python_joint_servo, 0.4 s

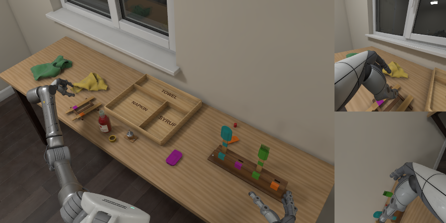R joints 34 71 34 136 -107 92 -41, 463 -287 412, 69 72 -6, 67 -67 -32, 104, tips 9 -10 133, 25 112 135, 7 113 135, -11 113 131. L joints 24 64 47 62 51 -73 22, 525 894 180, 63 -26 -73, -54 -83 -17, 32, tips 13 -17 134, 17 -84 136, 7 -47 80, -11 -44 71. Torso joints 575. Base. Camera -76 -378 1285, 51 48 -72, 64 -77 -5
right.servo_j([0.596, 1.237, 0.592, 2.379, -1.864, 1.599, -0.710])
right.gripper.move(0.104)
right.move_thumb(0.009, -0.010, 0.133)
right.move_index(0.025, 0.112, 0.135)
right.move_middle(0.007, 0.113, 0.135)
right.move_ring(-0.011, 0.113, 0.131)
left.servo_j([0.427, 1.125, 0.828, 1.086, 0.889, -1.279, 0.379])
left.gripper.move(0.032)
left.move_thumb(0.013, -0.017, 0.134)
left.move_index(0.017, -0.084, 0.136)
left.move_middle(0.007, -0.047, 0.080)
left.move_ring(-0.011, -0.044, 0.071)
torso.move(0.575)
base.move(0.000, 0.000, 0.000)

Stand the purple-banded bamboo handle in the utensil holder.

right.servo_j([0.596, 1.237, 0.592, 2.379, -1.863, 1.600, -0.710])
left.servo_j([0.452, 1.019, 0.710, 0.996, 0.527, -1.116, 0.765])
left.gripper.move(0.033)
left.move_thumb(0.013, -0.018, 0.133)
left.move_middle(0.007, -0.047, 0.081)
left.move_ring(-0.011, -0.043, 0.071)
